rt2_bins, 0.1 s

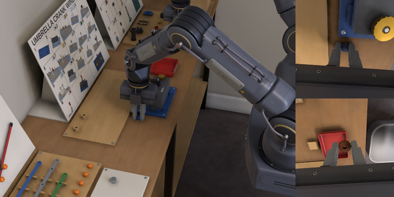R 494 -353 110, 0 0 -100, -100 -3 0, 26. L 532 11 7, 0 0 -100, -100 -3 0, 15. Base. Camera 147 1218 1010, 23 -77 -59, -96 -29 1

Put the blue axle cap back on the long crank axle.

0 128 128 128 128 128 128 216 128 128 135 128 128 128 237 128 128 128
